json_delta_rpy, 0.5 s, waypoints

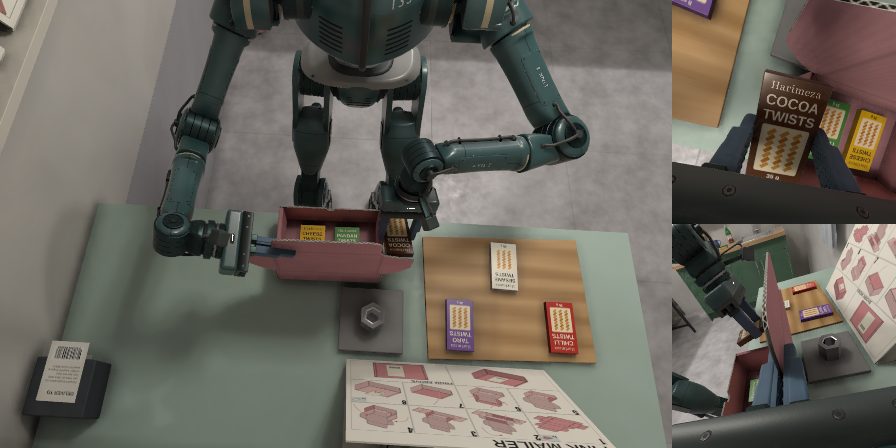R 527 -119 221, -3 95 -31, 100 2 -4, 2. L 443 93 124, 31 -10 -95, 9 -99 13, 56. Base. Camera 814 -17 1063, -38 -2 -93, -6 100 0

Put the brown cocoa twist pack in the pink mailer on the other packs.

{"right": {"position": {"x": -0.1, "y": -0.3, "z": -0.1}, "rotation": {"roll": 0.0, "pitch": 0.0, "yaw": -0.1}, "grip": 0.00}, "left": {"position": {"x": 6.2, "y": -129.2, "z": -28.5}, "rotation": {"roll": 0.3, "pitch": 7.3, "yaw": -4.9}, "grip": 0.42}, "base": {"forward": -0.2, "left": 0.0, "turn_left": 0.0}}
